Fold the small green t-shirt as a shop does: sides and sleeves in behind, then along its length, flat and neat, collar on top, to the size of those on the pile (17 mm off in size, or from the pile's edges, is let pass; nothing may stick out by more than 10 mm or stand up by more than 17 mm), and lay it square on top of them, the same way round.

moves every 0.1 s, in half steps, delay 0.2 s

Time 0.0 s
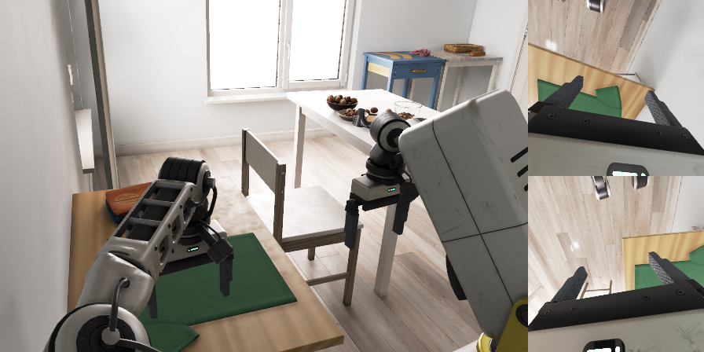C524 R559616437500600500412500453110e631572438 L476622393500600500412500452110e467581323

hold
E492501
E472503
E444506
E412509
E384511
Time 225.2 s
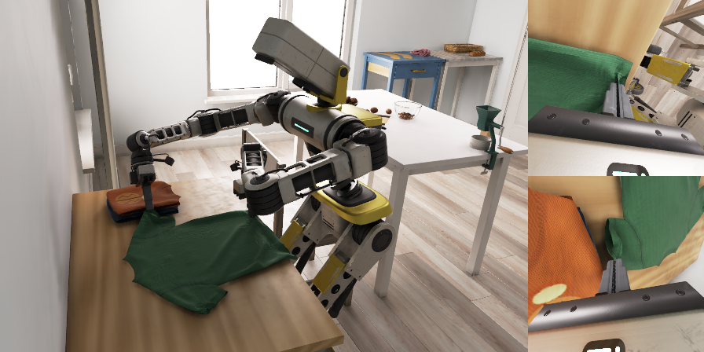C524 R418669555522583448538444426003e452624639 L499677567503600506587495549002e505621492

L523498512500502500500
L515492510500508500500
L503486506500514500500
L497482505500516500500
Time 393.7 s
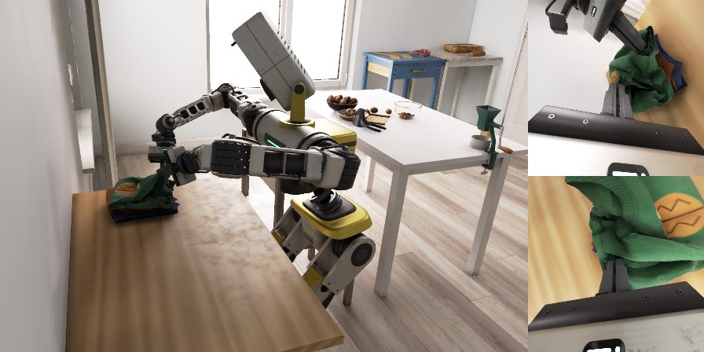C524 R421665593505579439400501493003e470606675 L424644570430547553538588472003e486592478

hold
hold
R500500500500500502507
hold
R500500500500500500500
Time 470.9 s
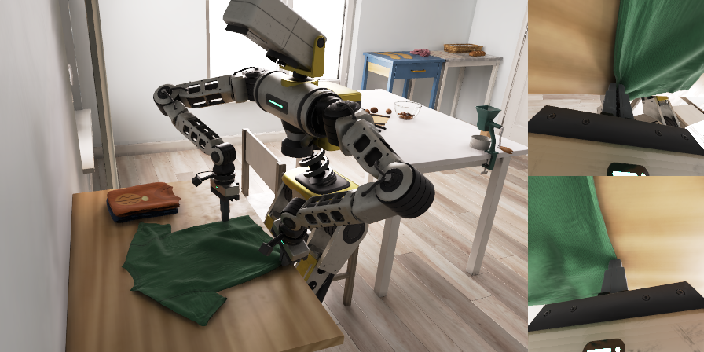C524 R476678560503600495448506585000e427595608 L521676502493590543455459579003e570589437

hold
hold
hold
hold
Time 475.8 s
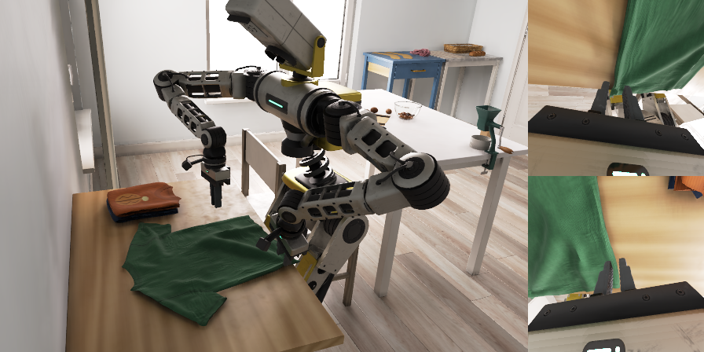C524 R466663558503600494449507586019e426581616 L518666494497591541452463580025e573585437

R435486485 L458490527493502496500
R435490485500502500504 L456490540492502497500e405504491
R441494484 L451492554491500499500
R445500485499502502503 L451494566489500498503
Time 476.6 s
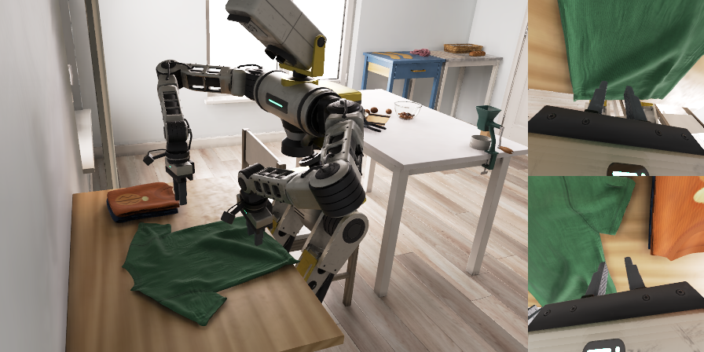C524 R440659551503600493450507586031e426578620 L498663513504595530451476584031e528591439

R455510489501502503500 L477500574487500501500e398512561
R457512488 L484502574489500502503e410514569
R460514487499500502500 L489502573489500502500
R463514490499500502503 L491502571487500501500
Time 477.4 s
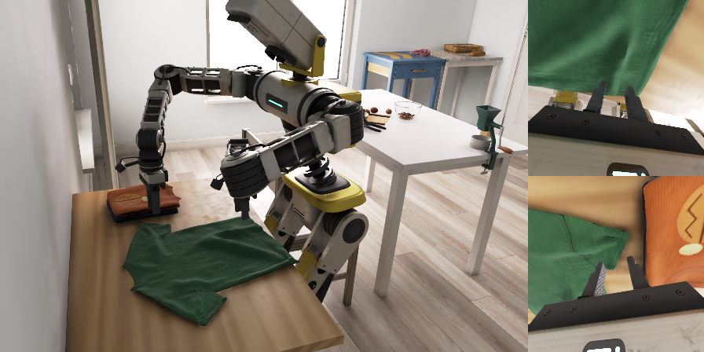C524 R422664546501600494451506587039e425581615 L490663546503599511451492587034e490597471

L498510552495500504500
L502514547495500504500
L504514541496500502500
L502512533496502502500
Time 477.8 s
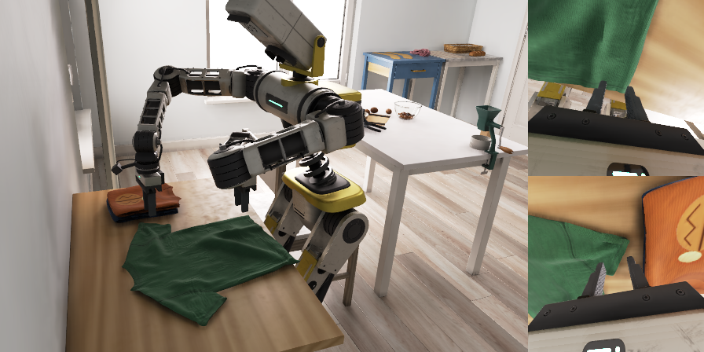C524 R421665546500600494451505587039e425581615 L489665558501600506451495587034e484600485

L501506520
hold
L500500500
hold
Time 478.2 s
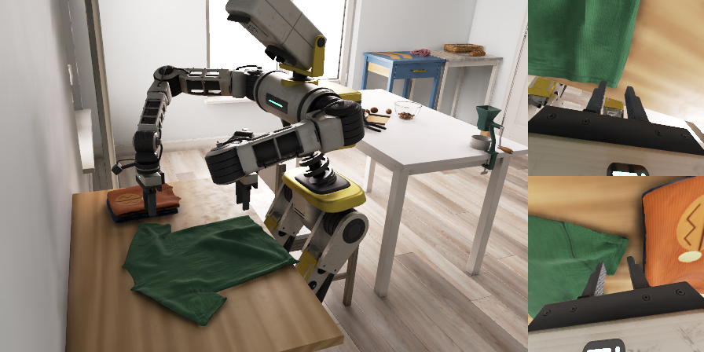C524 R421665546500600494451505587039e425581615 L490667564500600504452497587034e483601491

hold
R499504502 L500504500
R499512502 L502510501498500499500
R498520503e500504500 L502518501497500498500
R497526505e501506496 L503522502495500497500e497504515
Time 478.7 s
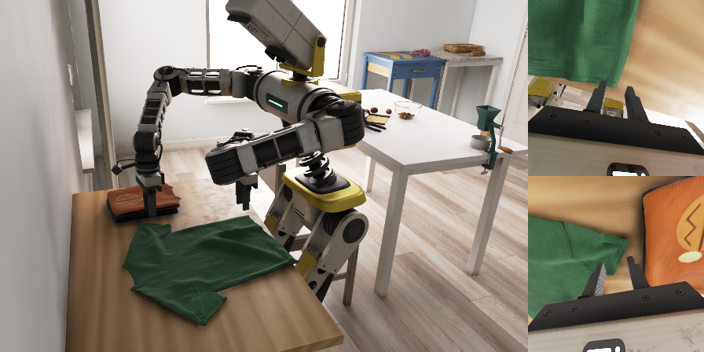C524 R421666546500600494451505587039e425582615 L490668564500600503452497587034e483602491

R495530504 L503526502495500497500
R496534507 L502528504494500498500
R497532505 L503526502494500498500
R497530505 L503524502495500497500
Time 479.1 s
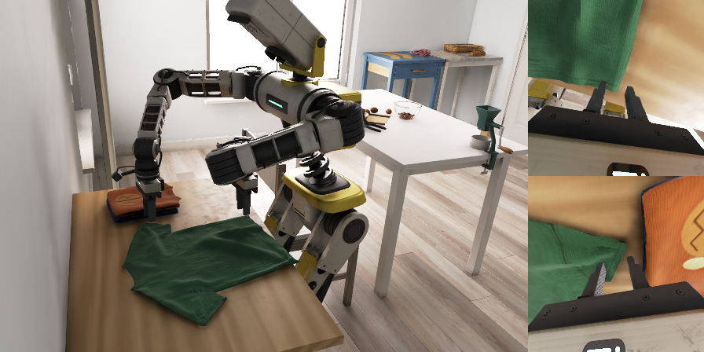C524 R420673547500600494451505587039e425584614 L490674565502600499452502587034e483604495

R498522503 L502518501
R499514502500500500494 L502512501498500499494
R499506497 L504506498
R504502493500502500493 L504502493500500500492
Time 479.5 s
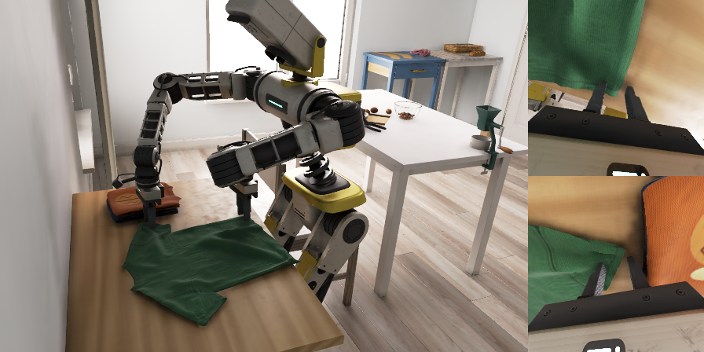C524 R419678548500600494451505587034e426587614 L491678565504600497452505587030e483606497

R506502492 L503502492
R504502493500500500492 L503502492500500500494
R504502493 L503502492
R504502493500500500494 L503502492500500500494
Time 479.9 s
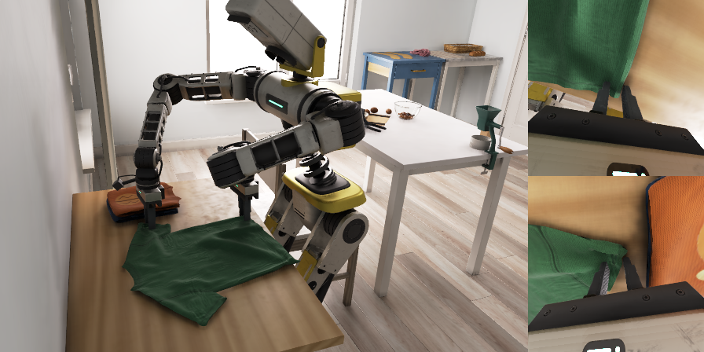C524 R420678546500600494451506587019e426587612 L492678564504600497452505587016e483606496

R504502493 L503502492
R504502493500500500495 L502504494500498500497
R504502493 L502504494
R503504495500500500503 L502504494
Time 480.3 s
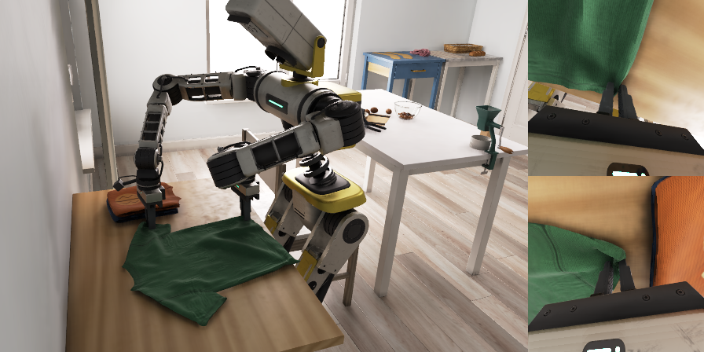C524 R421678545500600494451506587006e425588611 L492678563504600497451505587006e483606495

L502504494
R501502498
hold
R501502498500500500495
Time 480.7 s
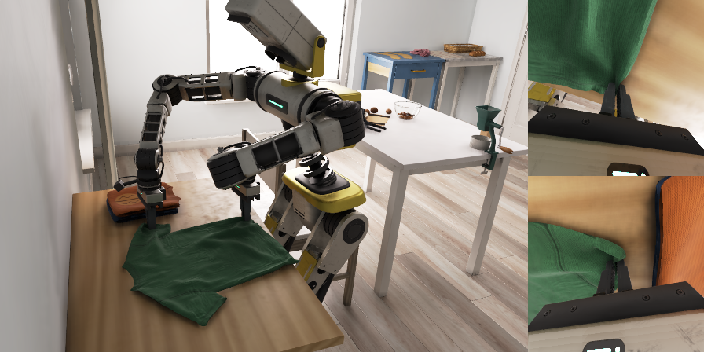C524 R421678544500600494451505587007e425588611 L493678562504600497451505587006e484606494

hold
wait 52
R501494498 L502500497
R502482497 L503496495502500501500
R503474492499500502500 L502492494506500502500
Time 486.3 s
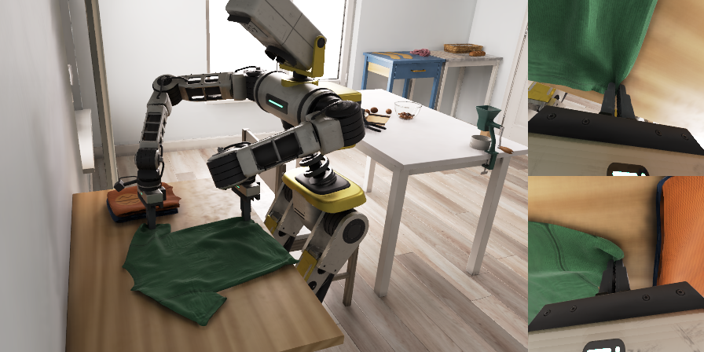C524 R422678544500600494451505587003e425587610 L493678562504600497451505587006e484606494

R504470491 L502488494506500502495
R505470489499500502500 L503488495506500502500
R505468489 L503488495506500502500
R507466486499500502500 L503486492508500503500
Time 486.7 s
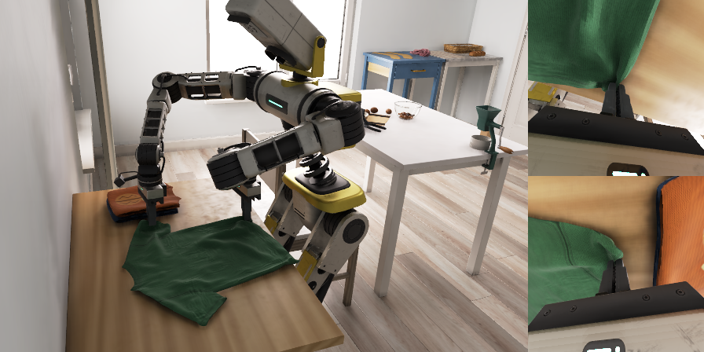C524 R422672542499600493451506587003e425584611 L493676561503600500451501587003e484605490

R508466484501500503500e498476492 L504486491508500503500
R510468482501500503500e497476486 L506488492508500503500
R511468481499500502500 L506488492508500503500
R512468479498500503500 L507488490509500504500
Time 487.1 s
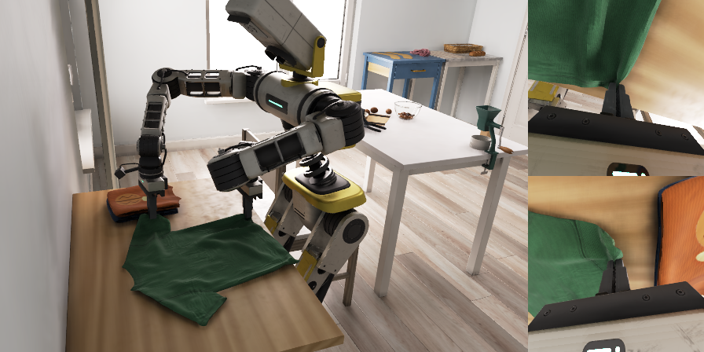C524 R424665539497600493451505587003e425580609 L494673559501600506451495587003e485603485

R513470477 L506488487509498504500
R514472476499500504500 L506490487509498504500
R515474474 L505490489509500504500
R516476470499500502500 L506492487509500504500
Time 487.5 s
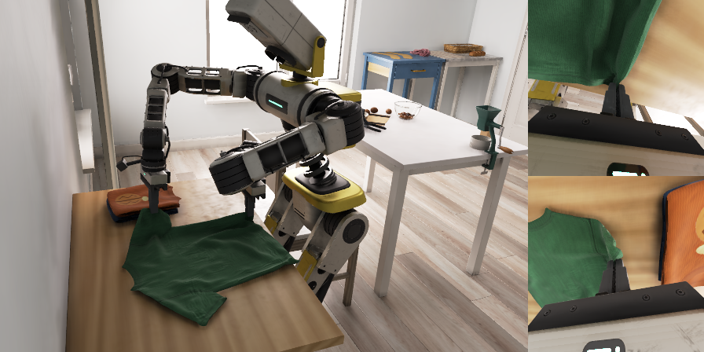C524 R427658534495600492451505587003e425577606 L495670557498599513451488586003e488603479

R518480466498498503500 L507492486511500502500
R519484465 L510494485511500502500
R520486463499500504500 L510494485509500504500
R521490461 L508496484511498505500e522496467
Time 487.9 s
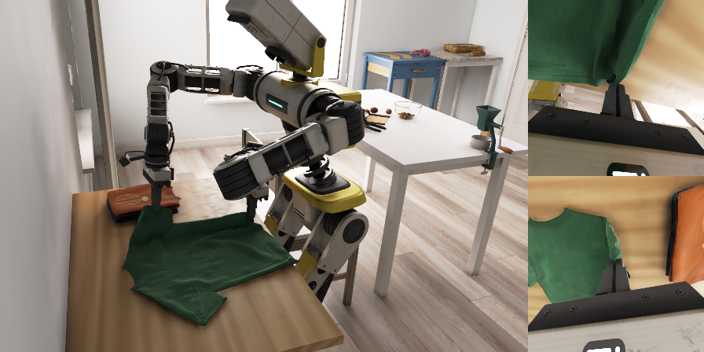C524 R431653528492599491450504587003e425575599 L497668554495598520451480585003e491602471

R521496461499500504500 L508498484511498505500
R522502464501500506500 L508502484511500502500
R520508467503502507500 L509504487511500502500
R518512466505502506500 L506504487511498502500
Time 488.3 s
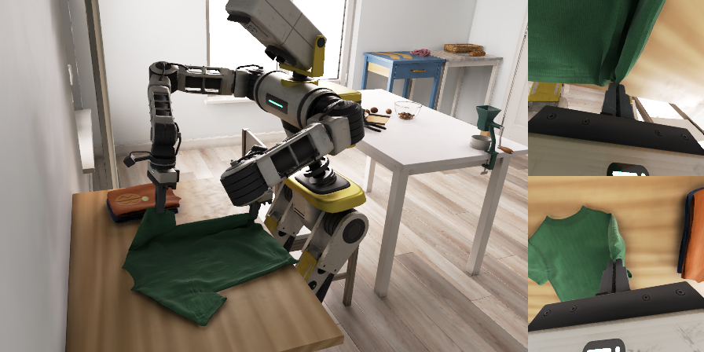C524 R435651519489599491451503587003e427574590 L499668551492596528451472583003e497602464

R517512468505502506500 L506504487508498503500
R519514469505502506500 L507506486508500503500
R517516471505502506500 L508506488509500504500
R516516470505502506500 L508506488511498502500
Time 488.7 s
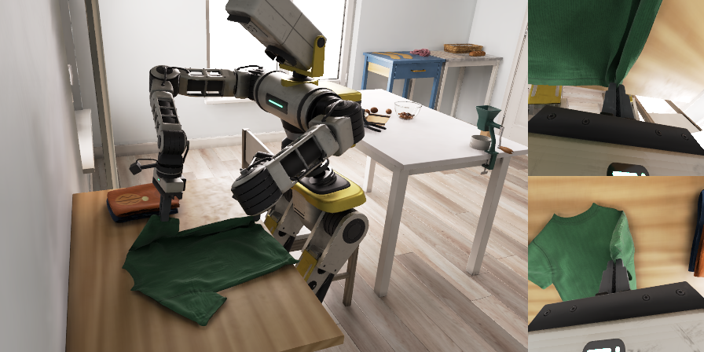C524 R439653512485599495452497588003e430576579 L501669548490593534451465580003e503603457

R516518470504500508500 L508506488509498501500
R517520471504500508500 L506506487508500503500
R516518472505502506500 L505506489508500503500
R515520474505502506500 L507506490508500503500e525498481
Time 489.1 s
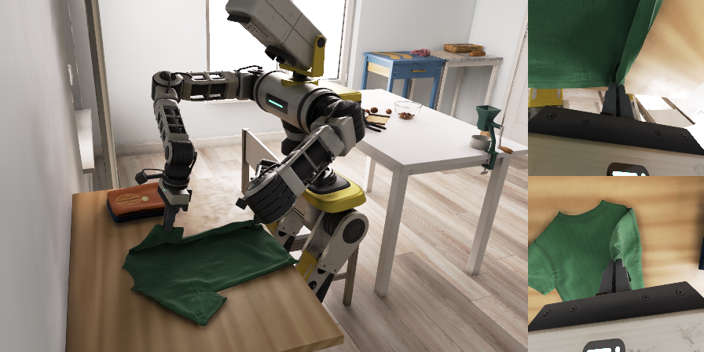C524 R443657505479598499453491588003e435578569 L502670545488590541451459577003e511604451

R515522474505502506500e529508457 L507508490508498503500
R515522474504500505500 L505508489508498503500
R512520475504500505500 L507508490509500501500e538506483
R513522477504502505500 L506506492508500503500e542510485
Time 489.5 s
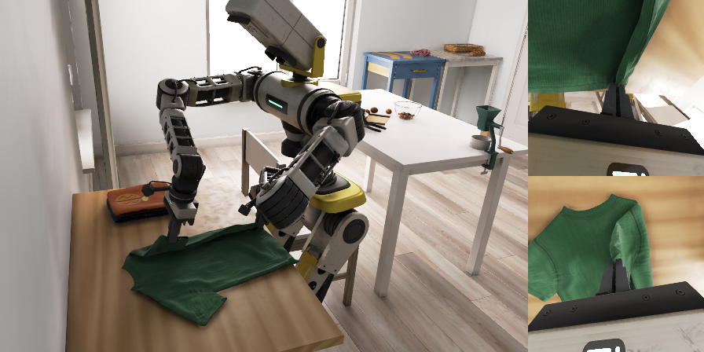C524 R446662499475597503455485588003e441581560 L504672542486588546452453574003e517604447

R513520477504502505500 L503508492506500502500e538510487
R511520481504500505500 L503508492506500502500e537510489
R510520482502500504500 L503506492506498502500e534508489
R510518482502500504500 L504506493506498502500e530506491
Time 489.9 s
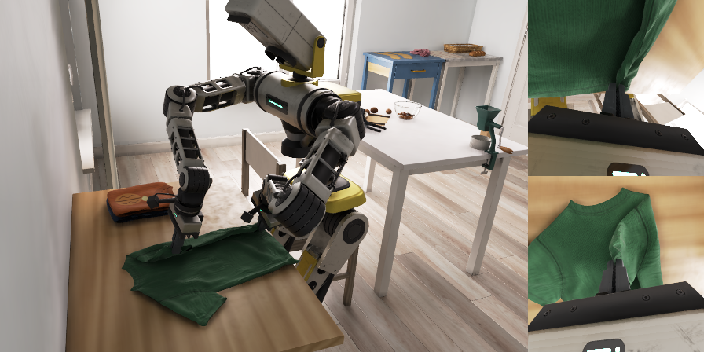C524 R449666494472596506456481588003e447585553 L505673541485585551453449572003e525606444

R510516485502500504500 L503506495e529508493
R508516488502502504500e522522486 L503506495503500502500e528508495
R505514489e517526490 L503506495e522506496
R504508493502500501500 Le512504496
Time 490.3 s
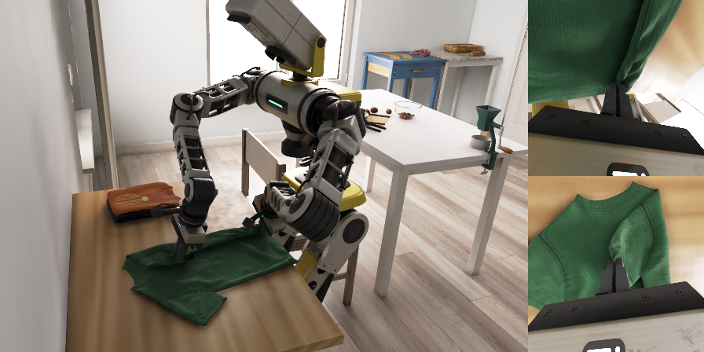C524 R451670491469595508457478588003e452589549 L505674539483583553453446569003e532608443

hold
hold
hold
hold
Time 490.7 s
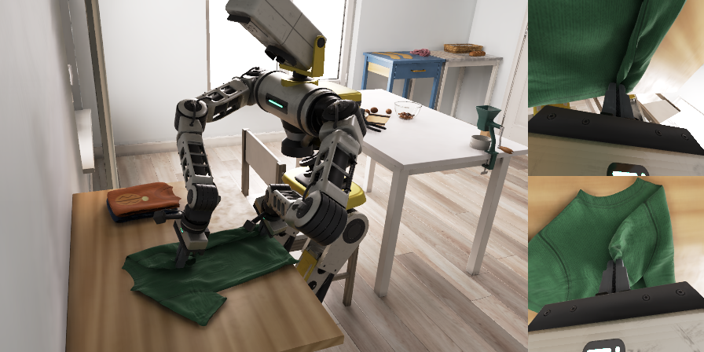C524 R452672490468594509458477588003e454591549 L506675539483582554453445569003e533609442

R499506497497500498500 L498500499
R499510497493498496500 L499500497
R501510496492496494500 L500498500
R502506494489498495510 L499496502501500498510
R504504493489498495508 L498496503501500498508
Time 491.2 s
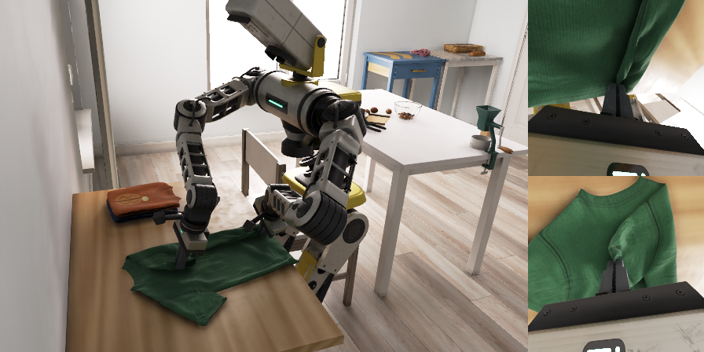C524 R452673489470595506456481588003e452592550 L506675538483582554453445569003e533608442

R503502492491498496515 L497496505502500501506
R507502490492496494500 L496494507
R507502490490496493512 L497494505500500500510
R505502489490498493500 L498498503
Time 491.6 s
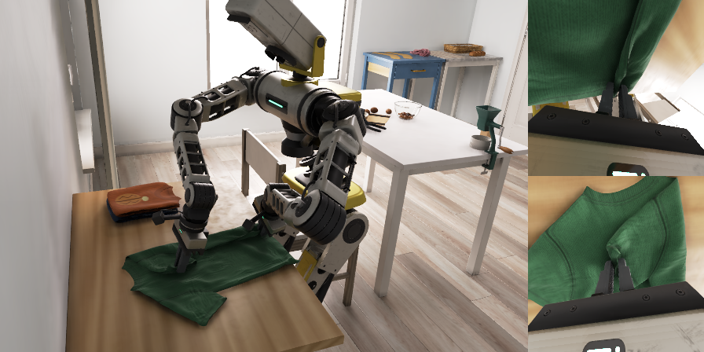C524 R453674488474596498454489588020e450592552 L505674539483582555453444568019e532608442

R505502489491498496500 L500500500498500499500
R507500486491498496500 L504502493491502496500
R508500484490498493500 L506502487481502492500
R508502484490496493500 L507502486478502490500
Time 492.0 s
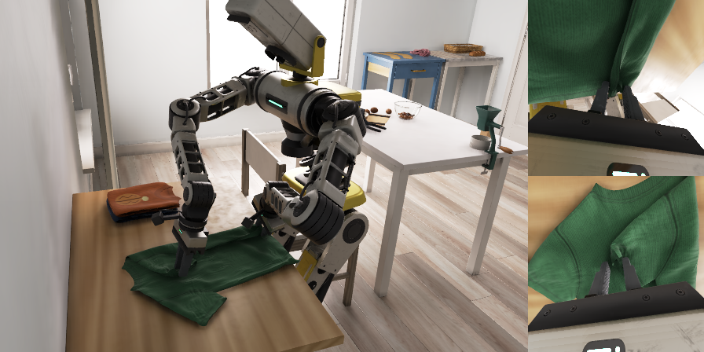C524 R454675485478597490452497588024e448592554 L505674539484583554452446569026e531608443

R510502482489496495500 L510504485478504490500
R511500481489496495500 L510504485478504490500e457492514
R508500481490498493500 L508502484478504490500
R508500481490498493500 L510502482481502489500
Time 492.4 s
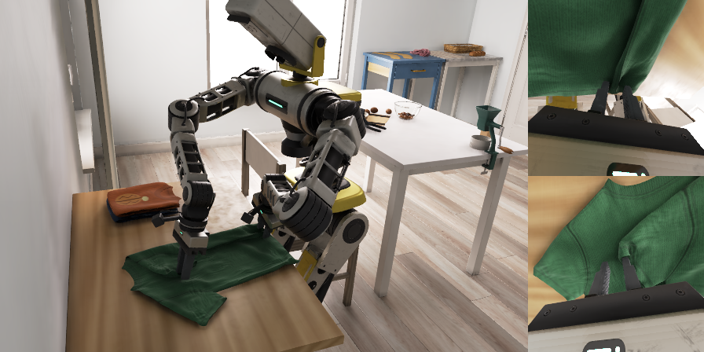C524 R456675481482597482450507586024e447594555 L507674536491591540451461578026e522607446

R508498484489496495500 L509502480484502492500
R507484493490496493500 L510502478484502492500
R506468502493498493500 L512502479485502490500
R505460506495498494500 L511504481485502490500
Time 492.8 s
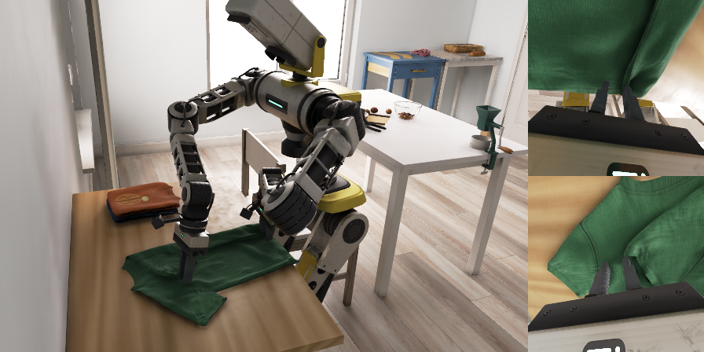C524 R458674478488596474448516584024e446594557 L509675532498596526450476583026e517606448

R505462506493498496500 L511502481486502493500
R502476504 L506500487491502496500
R500492500
hold
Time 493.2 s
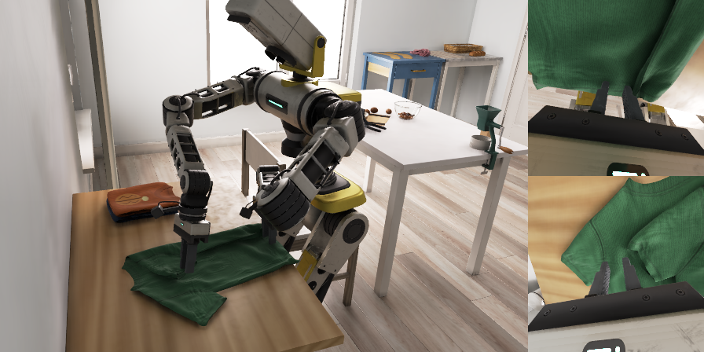C524 R459666479492595469448522582024e442590560 L511675528505599516450489586026e514605449

hold
R494494515499500497500 L498494496501500498500
R488486533499500497503 L495486489502500497503e503476488
R484480542499500497500 L493482486501500496500
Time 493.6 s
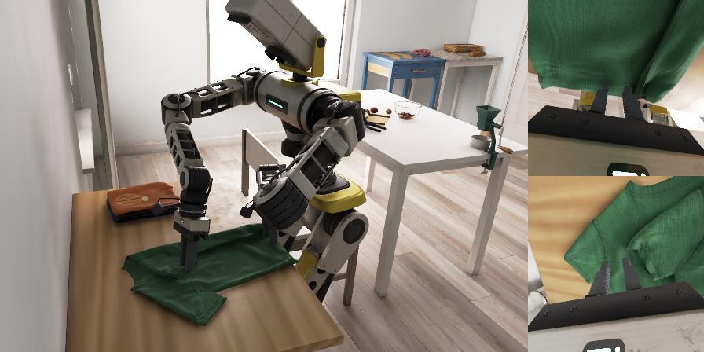C524 R459666479492595469448522582024e441590561 L511675528505599515451489586026e514604449

R484480545499500497500 L495482482502500494500
R482480548499500497500 L495482479503500495500
R482480548501500496500 L494482477503500495500
R482480551499498494500 L494484474503500495500
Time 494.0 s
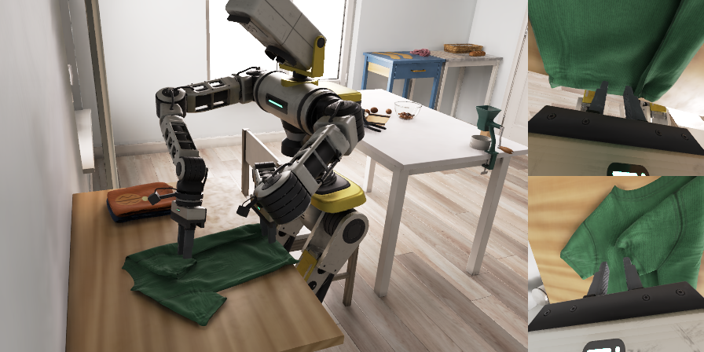C524 R456662488494595469448524582027e434586571 L510671524509598517450490586029e517598445

R484482552499498494503 L493486471503500495503
R484484549e480480551 L494488467502500497500
R485488548499500497500e484484549 L495492461
R491492552502500494500e486492549 L497494454503498499500
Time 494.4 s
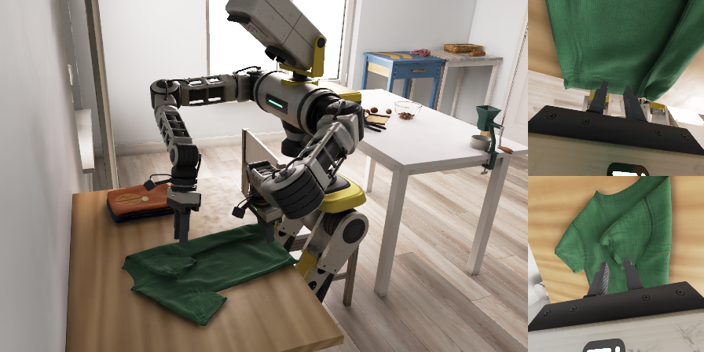C524 R452657500498595468449527582030e429583583 L509668518512597519450489586032e523593441

R501496556504500493500e489492545 L499494451
R516498562507500493500 L498494446503500499500
R533496568508500491503 L499494441
R548496571508500491500 L498494438e559476487
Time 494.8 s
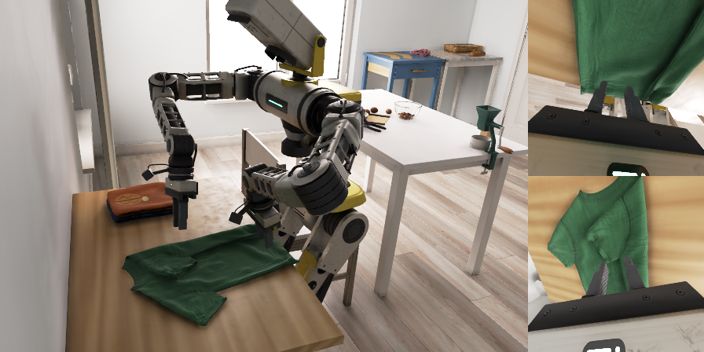C524 R451656511501595469450527582030e426581594 L508666508513597521449488585032e536588436

R560498572507500493504 L498494438502500501500e555478494
R565498564507500493500 L495494436502500504500
R569500552508500491500 L494492433501498506500
R570502536509500494500 L492490429499498509500
